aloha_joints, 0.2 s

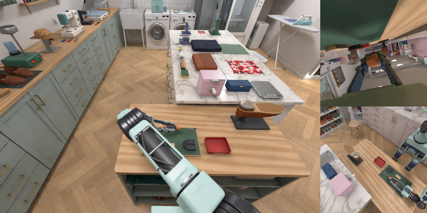R joints -41 88 -13 53 -43 96 -36, 534 77 76, 0 -97 -22, 100 0 1, 32. Torso joints 445. Base. Camera 2 138 765, 72 1 -69, 2 -100 0
[-0.713, 1.529, -0.223, 0.924, -0.746, 1.675, -0.632, 0.23, 0.445, 0.000, 0.000, 0.000]

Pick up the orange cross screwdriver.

[-0.713, 1.528, -0.223, 0.927, -0.747, 1.675, -0.631, 0.00, 0.445, -0.001, -0.011, 0.000]
